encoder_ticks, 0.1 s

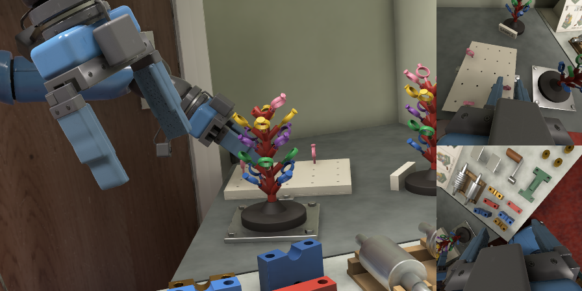R joints -2 -8 130 0 -102 31, 433 -205 213, 34 1 -94, -46 -87 -18, 94. L joints 15 -10 93 27 -40 -37, 525 266 70, 75 -11 -65, -14 -99 0, 28. Torso joints 788. Base. Camera 548 -781 350, -8 97 -24, 99 5 -11
2030,1958,3523,2051,892,2405,94,2216,1938,3109,2356,1592,1630,28,788,0,0,2048

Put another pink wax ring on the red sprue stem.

2030,1958,3522,2051,892,2406,94,2215,1950,3046,2383,1649,1605,28,788,0,0,2048
